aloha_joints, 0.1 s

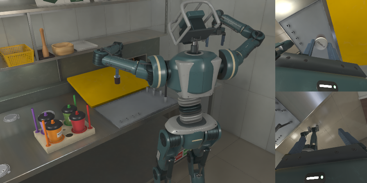R joints 131 62 -99 97 -67 114 -142, 402 -339 434, 0 0 -100, 0 -100 0, 110. L joints 117 63 -116 98 98 -88 112, 461 369 253, 1 8 -100, 98 -17 0, 43. Torso joints 486. Base. Camera -1178 591 902, 88 -20 -43, -23 -97 -2
[2.044, 1.098, -2.031, 1.713, 1.703, -1.540, 1.959, 0.39, 2.278, 1.079, -1.735, 1.693, -1.168, 1.981, -2.470, 1.00, 0.486, 0.000, 0.000, 0.000]

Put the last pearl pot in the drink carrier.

[2.043, 1.100, -2.031, 1.712, 1.703, -1.539, 1.955, 0.37, 2.279, 1.076, -1.735, 1.694, -1.167, 1.981, -2.467, 1.00, 0.486, -0.001, 0.023, 0.091]
